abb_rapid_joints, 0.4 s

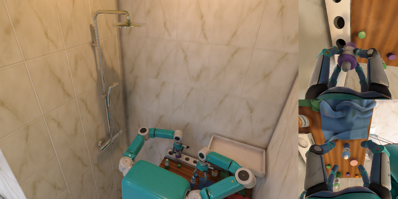R joints 139 80 -107 134 -53 78 115, 302 -230 189, 0 0 -100, -71 70 0, 81, tips 0 -47 123, 47 0 123, 0 47 123, -47 0 123. L joints 102 30 -69 87 -89 94 -56, 483 20 141, 17 -1 -99, -69 -71 -12, 36, tips 0 25 123, 25 0 123, 0 -24 123, -24 0 123. Torso joints 333. Base. Camera -703 -368 1357, 76 43 -49, 50 -87 0
T_ROB_R: MoveAbsJ [139.3,80.0,-106.5,133.8,-53.1,77.8,114.5], vmax, fine, tool0;
T_ROB_R: g_MoveTo 81.2;
T_ROB_R: Set_thumb [0.0,-47.5,123.3];
T_ROB_R: Set_index [47.1,0.0,123.0];
T_ROB_R: Set_middle [0.0,47.1,123.0];
T_ROB_R: Set_ring [-47.5,0.0,123.3];
T_ROB_L: MoveAbsJ [102.2,30.5,-68.6,87.3,-89.0,94.3,-56.1], vmax, fine, tool0;
T_ROB_L: g_MoveTo 36.1;
T_ROB_L: Set_thumb [0.0,25.3,122.8];
T_ROB_L: Set_index [25.4,0.0,123.1];
T_ROB_L: Set_middle [0.0,-24.2,122.8];
T_ROB_L: Set_ring [-24.2,0.0,122.8];
Set_torso [332.6];
Set_base [0.0,0.0,0.0];

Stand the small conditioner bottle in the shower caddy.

T_ROB_R: g_MoveTo 81.4;
T_ROB_R: Set_thumb [0.0,-47.9,123.5];
T_ROB_R: Set_index [47.2,0.0,123.5];
T_ROB_R: Set_middle [0.0,47.2,123.5];
T_ROB_R: Set_ring [-47.8,0.0,123.4];
T_ROB_L: MoveAbsJ [100.7,27.7,-70.7,77.2,-91.8,91.7,-64.3], vmax, fine, tool0;
T_ROB_L: g_MoveTo 21.1;
T_ROB_L: Set_thumb [0.0,9.6,115.9];
T_ROB_L: Set_index [1.4,-1.0,112.1];
T_ROB_L: Set_middle [-1.0,-1.2,111.9];
T_ROB_L: Set_ring [-2.2,-1.0,112.8];
